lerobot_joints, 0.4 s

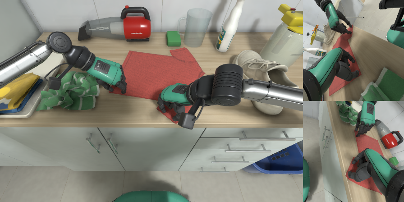R joints 69 58 -77 134 54 -59 31, 381 -57 896, 0 0 -100, 67 74 0, 17, tips 15 24 124, 15 69 126, 6 43 74, -10 40 66, -22 39 59. L joints 58 52 -55 103 96 -68 -69, 482 127 897, 25 -6 -97, 21 98 0, 18, tips 15 -24 124, 15 -70 125, 6 -43 74, -10 -40 66, -22 -39 59. Torso joints 249. Base. Head 0 46. Camera 130 0 1294, 61 0 -80, 0 -100 0
{"right_j1.pos": 68.9, "right_j2.pos": 57.7, "right_j3.pos": -77.3, "right_j4.pos": 134.1, "right_j5.pos": 53.5, "right_j6.pos": -59.5, "right_j7.pos": 30.9, "right_grip.pos": 18, "right_thumb_x.pos": 15.0, "right_thumb_y.pos": 24.3, "right_thumb_z.pos": 124.4, "right_index_x.pos": 14.9, "right_index_y.pos": 69.2, "right_index_z.pos": 125.6, "right_middle_x.pos": 6.0, "right_middle_y.pos": 43.4, "right_middle_z.pos": 74.5, "right_ring_x.pos": -9.7, "right_ring_y.pos": 40.1, "right_ring_z.pos": 66.2, "right_little_x.pos": -21.5, "right_little_y.pos": 39.1, "right_little_z.pos": 59.5, "left_j1.pos": 58.4, "left_j2.pos": 52.1, "left_j3.pos": -55.2, "left_j4.pos": 102.9, "left_j5.pos": 95.6, "left_j6.pos": -68.1, "left_j7.pos": -68.6, "left_grip.pos": 18, "left_thumb_x.pos": 14.6, "left_thumb_y.pos": -24.0, "left_thumb_z.pos": 124.1, "left_index_x.pos": 15.3, "left_index_y.pos": -69.8, "left_index_z.pos": 125.2, "left_middle_x.pos": 6.2, "left_middle_y.pos": -43.2, "left_middle_z.pos": 73.9, "left_ring_x.pos": -9.9, "left_ring_y.pos": -40.0, "left_ring_z.pos": 65.9, "left_little_x.pos": -21.6, "left_little_y.pos": -39.0, "left_little_z.pos": 59.2, "t1.pos": 249.2, "forward.pos": 0.0, "left.pos": 0.0, "turn_left.pos": 0.0, "pan.pos": 0.1, "tilt.pos": 45.9}

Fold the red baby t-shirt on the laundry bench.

{"right_j1.pos": 68.6, "right_j2.pos": 57.6, "right_j3.pos": -77.5, "right_j4.pos": 133.8, "right_j5.pos": 53.1, "right_j6.pos": -59.2, "right_j7.pos": 30.9, "right_grip.pos": 15, "right_thumb_x.pos": 14.9, "right_thumb_y.pos": 28.1, "right_thumb_z.pos": 123.2, "right_index_x.pos": 15.1, "right_index_y.pos": 65.3, "right_index_z.pos": 124.3, "right_middle_x.pos": 5.9, "right_middle_y.pos": 43.4, "right_middle_z.pos": 74.6, "right_ring_x.pos": -10.2, "right_ring_y.pos": 40.2, "right_ring_z.pos": 66.1, "right_little_x.pos": -21.0, "right_little_y.pos": 38.8, "right_little_z.pos": 59.8, "left_j1.pos": 58.2, "left_j2.pos": 52.0, "left_j3.pos": -55.3, "left_j4.pos": 102.6, "left_j5.pos": 95.5, "left_j6.pos": -67.9, "left_j7.pos": -68.8, "left_grip.pos": 18, "left_thumb_x.pos": 15.5, "left_thumb_y.pos": -24.8, "left_thumb_z.pos": 124.2, "left_index_x.pos": 15.1, "left_index_y.pos": -69.8, "left_index_z.pos": 125.2, "left_middle_x.pos": 6.1, "left_middle_y.pos": -43.5, "left_middle_z.pos": 73.4, "left_ring_x.pos": -10.1, "left_ring_y.pos": -40.5, "left_ring_z.pos": 65.7, "left_little_x.pos": -21.4, "left_little_y.pos": -39.1, "left_little_z.pos": 58.8, "t1.pos": 249.1, "forward.pos": 0.0, "left.pos": 0.0, "turn_left.pos": 0.0, "pan.pos": 0.1, "tilt.pos": 45.9}
